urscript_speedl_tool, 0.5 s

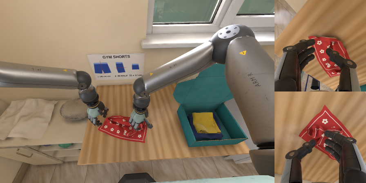R 12 624 301, -3 100 -1, -79 -3 -61, 22, tips 0 -20 145, 23 19 146, 0 19 146, -23 19 146. L -218 618 331, 1 100 0, 66 -1 75, 27, tips 0 24 145, 23 -21 146, 0 -21 147, -23 -22 147. Base. Camera 714, 0 75 66, 100 0 0

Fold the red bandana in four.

speedl(in_tool([0.086, 0.051, 0.038, 0.07, 0.00, -1.42]), a=5) # right
rq_move(201) # right
set_thumb([0.000, -0.002, 0.000]) # right
set_index([0.000, 0.003, 0.000]) # right
set_middle([0.000, 0.001, 0.000]) # right
set_ring([0.000, 0.000, 0.000]) # right
speedl(in_tool([0.000, -0.040, 0.049, -0.02, 0.00, -0.54]), a=5) # left
rq_move(200) # left
set_thumb([0.000, 0.000, 0.000]) # left
set_index([0.000, 0.000, 0.000]) # left
set_middle([0.000, 0.000, 0.000]) # left
set_ring([0.000, 0.000, 0.000]) # left
set_base([0.000, 0.000, 0.000])
